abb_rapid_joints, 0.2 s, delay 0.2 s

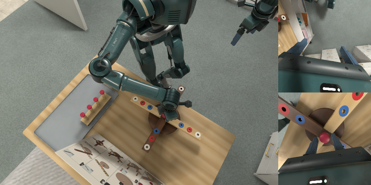R joints 85 63 -93 102 -94 83 -34, 453 -327 96, 1 0 -100, 95 -30 1, 45. L joints 110 36 -84 106 -69 102 -107, 398 124 312, 0 0 -100, 0 100 0, 110. Torso joints 381. Base. Camera 606 -571 965, -34 21 -91, 56 83 -2
T_ROB_R: MoveAbsJ [85.0,63.4,-93.1,101.7,-93.9,82.6,-33.8], vmax, fine, tool0;
T_ROB_R: g_MoveTo 45.1;
T_ROB_L: MoveAbsJ [110.4,36.4,-84.1,106.1,-68.8,102.2,-107.0], vmax, fine, tool0;
T_ROB_L: g_MoveTo 110.0;
Set_torso [381.2];
Set_base [0.0,0.0,0.0];

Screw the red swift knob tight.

T_ROB_R: MoveAbsJ [86.1,63.3,-94.5,101.4,-93.4,81.8,-76.5], vmax, fine, tool0;
T_ROB_L: MoveAbsJ [110.4,36.3,-84.1,106.0,-68.8,102.3,-107.1], vmax, fine, tool0;
Set_base [0.0,0.2,0.0];
